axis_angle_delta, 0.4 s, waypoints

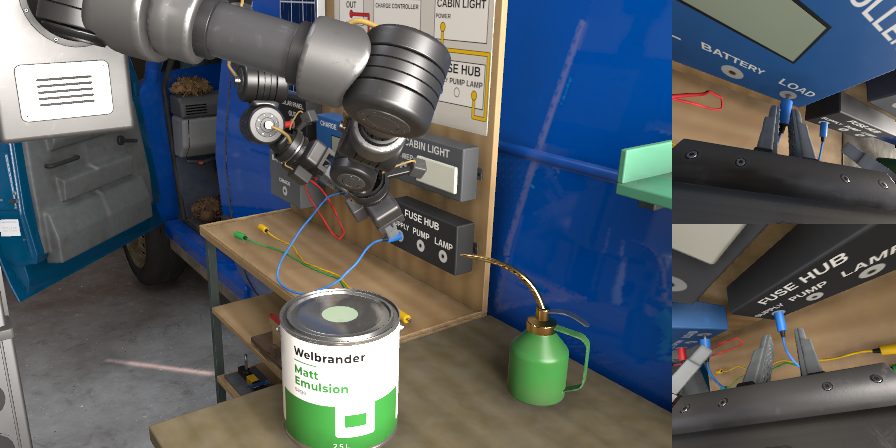R 553 -194 977, 57 41 -72, 0 -87 -50, 27. L 567 -37 1001, 72 -24 -65, 0 -94 34, 12. Base. Camera -139 -1157 1387, 49 81 -33, 85 -52 -1

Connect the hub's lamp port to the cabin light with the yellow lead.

right position: 0.0 0.0 0.0
left position: 1.5 0.1 0.0; rotation: -0.41 -0.83 0.37 0.9; gripper: 0.0
base: 0.0 0.0 0.0
